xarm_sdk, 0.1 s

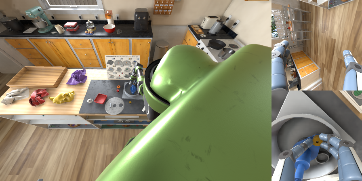R 492 -584 71, 0 -1 -100, -23 -97 1, 14, tips 0 -17 145, 12 14 146, -12 15 146. L 408 408 267, 71 41 -57, -49 -28 -82, 126, tips 0 75 145, 12 -74 147, -12 -74 147. Base. Head -54 56. Camera 75 -58 922, 33 -45 -83, -81 -59 0
right.set_servo_cartesian([492.0, -584.0, 70.7, 179.5, -0.3, -13.3])
right.set_gripper_position(97)
right.move_thumb(0.0, -16.9, 144.6)
right.move_index(11.5, 14.4, 146.0)
right.move_middle(-11.5, 14.8, 146.1)
left.set_servo_cartesian([407.7, 407.8, 266.6, -124.7, 0.1, -60.0])
left.set_gripper_position(850)
left.move_thumb(0.0, 75.2, 145.4)
left.move_index(11.5, -74.1, 146.5)
left.move_middle(-11.5, -74.1, 146.5)
base.move(0.0, 0.0, 0.0)
head.move(-53.8, 55.8)

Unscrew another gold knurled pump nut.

right.set_servo_cartesian([491.3, -584.1, 71.6, 179.9, 0.1, -0.8])
right.set_gripper_position(0)
right.move_thumb(0.0, -1.4, 137.9)
right.move_index(11.5, 2.1, 141.5)
right.move_middle(-11.5, 2.1, 141.5)
left.set_servo_cartesian([407.7, 407.6, 266.7, -124.7, 0.1, -60.0])
base.move(0.0, -0.1, 0.0)
